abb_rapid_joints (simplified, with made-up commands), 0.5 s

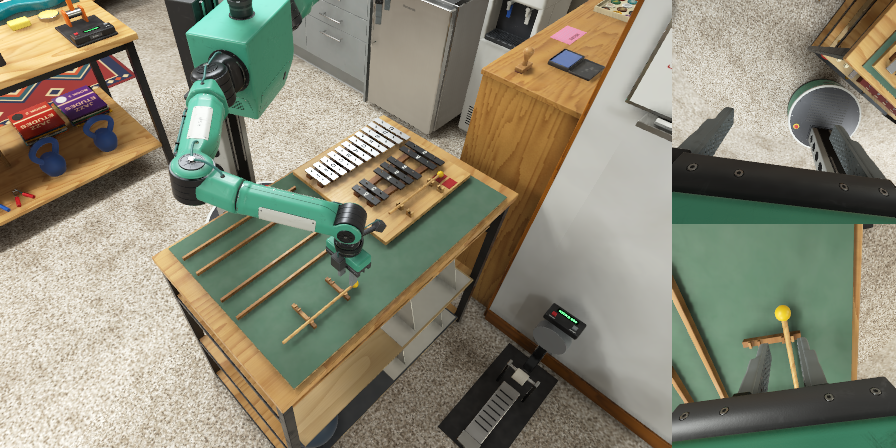R joints 98 69 -105 77 -86 83 -56, 597 -590 86, 0 0 -100, 89 -45 0, 30. L joints 116 78 -84 122 -68 113 -132, 402 397 311, 0 0 -100, 0 -100 0, 110. Torso joints 606. Base. Camera 788 -1220 1054, -22 62 -76, 94 33 0
T_ROB_R: MoveAbsJ [97.6,69.4,-105.1,77.4,-85.5,82.8,-55.7], v10, fine, tool0;
T_ROB_R: g_MoveTo 30.5;
T_ROB_L: MoveAbsJ [115.6,78.3,-84.5,121.9,-68.1,112.6,-131.7], v10, fine, tool0;
T_ROB_L: g_MoveTo 110.0;
Set_torso [605.7];
Set_base [0.0,0.0,0.0];

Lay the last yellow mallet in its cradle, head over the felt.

T_ROB_R: MoveAbsJ [96.4,70.9,-104.9,74.6,-85.8,82.2,-60.0], v80, fine, tool0;
